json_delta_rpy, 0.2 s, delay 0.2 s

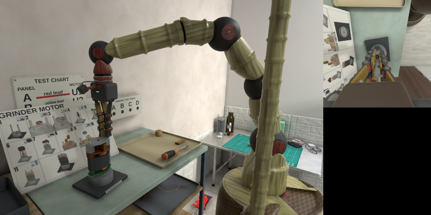R 417 477 190, 0 0 -100, -98 -21 0, 8. Camera -244 781 440, 74 -64 -22, -65 -76 0

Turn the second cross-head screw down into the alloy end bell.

{"arm": {"position": {"x": -0.5, "y": 0.5, "z": -0.1}, "rotation": {"roll": -0.1, "pitch": 0.0, "yaw": -5.7}, "grip": 0.00}}
